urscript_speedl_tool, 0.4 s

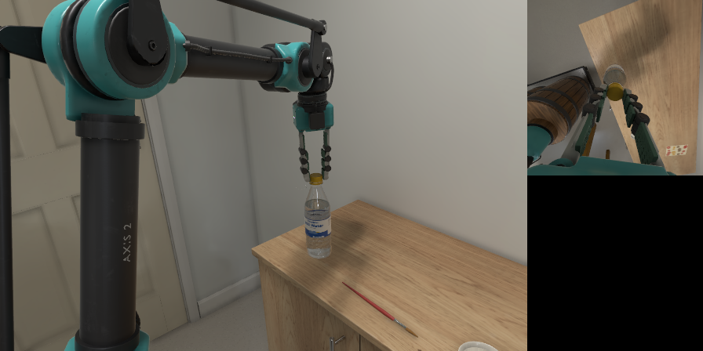R 90 353 873, 0 100 0, 100 0 9, 30. Camera 623, -4 37 93, 100 9 0

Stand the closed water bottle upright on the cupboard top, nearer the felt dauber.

speedl(in_tool([-0.087, 0.188, 0.000, 0.00, 0.00, 0.00]), a=5)
rq_move(253)
